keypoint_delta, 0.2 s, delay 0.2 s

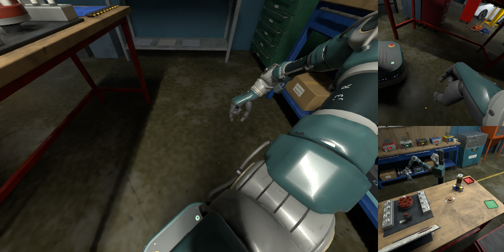R 231 445 415, -3 94 -34, -99 0 11, 18, tips 15 24 124, 15 70 126, 7 44 74, -10 40 66, -22 39 60. Base. Head -38 50. Camera 980, 0 77 64, 100 0 0

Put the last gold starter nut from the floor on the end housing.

R500538500497501501505501500t500501500i500500500m500500499r500500499l500500500 B500500500 E501500
